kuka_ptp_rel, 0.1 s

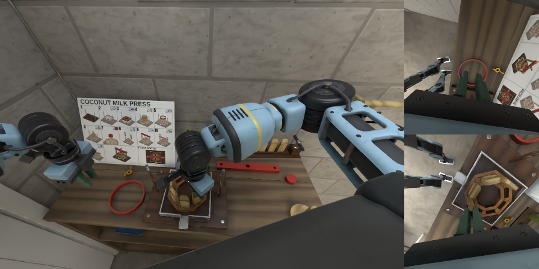R joints 105 24 -104 117 81 -78 -21, 363 -63 138, 0 -1 -100, 91 42 0, 7. L joints 119 45 -116 103 -86 73 -56, 479 252 171, -1 2 -100, 94 -35 -2, 18. Torso joints 474. Base. Head -16 45. Camera 145 -22 617, 68 -19 -71, -27 -96 0

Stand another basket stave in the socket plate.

R: PTP_REL {A1 -0.23, A2 -0.10, A3 -0.14, A4 -0.16, A5 -0.26, A6 0.12, A7 0.01}
R: GRIP(0.0)
